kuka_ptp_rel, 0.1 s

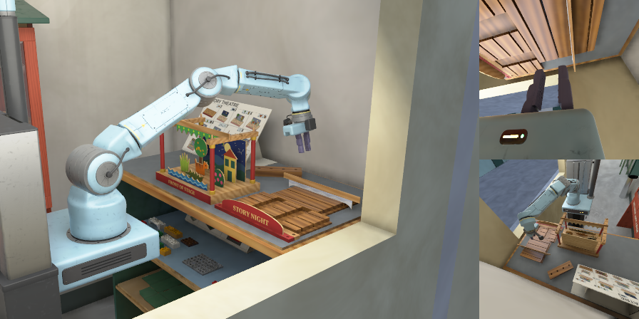R joints -6 59 -38 48 -4 87 46, 743 -134 191, 5 -23 -97, 100 -1 5, 22. Torso joints 586. Camera -467 -1150 603, 64 71 -28, 75 -67 1

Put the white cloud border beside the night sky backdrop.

PTP_REL {A1 1.58, A2 2.90, A3 0.49, A4 -3.36, A5 0.44, A6 0.07, A7 0.37}
